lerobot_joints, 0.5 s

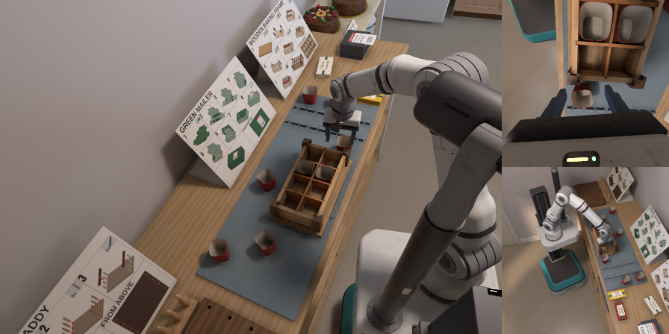R joints -39 23 109 1 48 43, 445 309 137, 0 1 -100, 8 100 1, 69. Torso joints 512. Base. Camera -346 292 1033, 56 26 -79, 23 -96 -15
{"j1.pos": -38.5, "j2.pos": 22.7, "j3.pos": 108.7, "j4.pos": 0.7, "j5.pos": 48.3, "j6.pos": 42.5, "grip.pos": 63, "t1.pos": 512.0, "forward.pos": 0.0, "left.pos": 0.0, "turn_left.pos": 0.0}

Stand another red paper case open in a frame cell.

{"j1.pos": -33.7, "j2.pos": 29.4, "j3.pos": 103.7, "j4.pos": 0.3, "j5.pos": 46.8, "j6.pos": 33.7, "grip.pos": 63, "t1.pos": 512.0, "forward.pos": -0.1, "left.pos": 0.0, "turn_left.pos": 0.0}
